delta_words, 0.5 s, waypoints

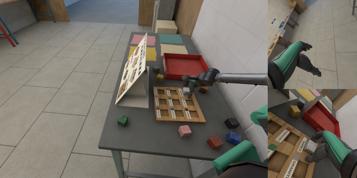R 338 535 538, 0 100 1, 6 -1 100, 69, tips 15 1 124, 24 85 125, 6 85 125, -10 41 66, -21 39 59. L -576 239 101, 0 100 0, 42 0 -91, 96, tips 15 12 123, 21 -106 124, 4 -106 125, -13 -107 122, -28 -104 102. Base. Head -25 42. Camera 571, 1 70 71, 100 -2 0

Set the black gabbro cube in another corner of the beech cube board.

R left 1 up 68 away 8 tipaway 4 ccw 3 close 7t500507500i500501500m500500500r500500500l500500500 L right 0 tipaway 0 B500500500 E497500
